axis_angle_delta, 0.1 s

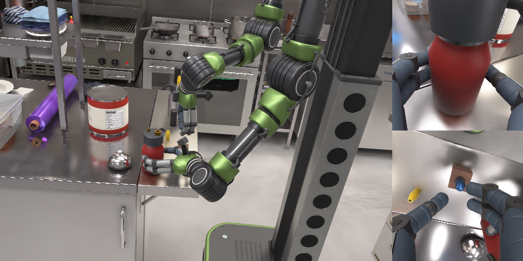R 374 72 93, 0 0 -100, -41 91 0, 22, tips 0 -20 146, 12 19 146, -12 19 146. L 452 199 57, 88 -44 -17, -45 -89 0, 57, tips 0 38 145, 12 -36 146, -12 -36 146. Base. Camera 330 1110 652, 0 -88 -48, -99 -5 9

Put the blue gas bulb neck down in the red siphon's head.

right position: -0.1 0.1 -2.2; rotation: 0.74 0.67 0.07 0.5; gripper: 2.2; thumb: 0.0 0.0 -0.1; index: 0.0 0.0 0.0; middle: 0.0 0.0 0.0
left position: 0.0 0.0 0.0; gripper: 4.2; thumb: 0.0 -2.6 -0.6; index: 0.0 2.1 -0.4; middle: 0.0 2.2 -0.4
base: 0.0 0.0 0.0
